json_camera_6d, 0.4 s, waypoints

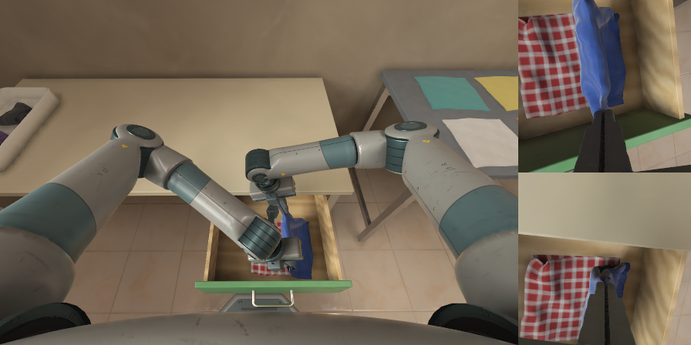R 86 125 772, 33 55 77, 94 -18 -28, 2. L 87 266 674, 33 50 80, 94 -18 -28, 2. Base. Head 0 55. Camera 1499, 0 -57 -82
{"right": {"position": [0.086, 0.125, 0.772], "rotation": [0.014, -0.817, 0.576, 0.943, -0.180, -0.278], "gripper": 0.002}, "left": {"position": [0.087, 0.266, 0.674], "rotation": [-0.007, -0.846, 0.533, 0.944, -0.181, -0.275], "gripper": 0.002}, "base": [0.000, 0.000, 0.000], "head": [0.001, 0.959]}

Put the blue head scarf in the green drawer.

{"right": {"position": [0.018, 0.164, 0.831], "rotation": [0.008, -0.823, 0.568, 0.934, -0.196, -0.299], "gripper": 0.000}, "left": {"position": [0.019, 0.305, 0.733], "rotation": [-0.007, -0.848, 0.530, 0.933, -0.197, -0.302], "gripper": 0.000}, "base": [0.000, 0.000, 0.000], "head": [0.004, 0.958]}
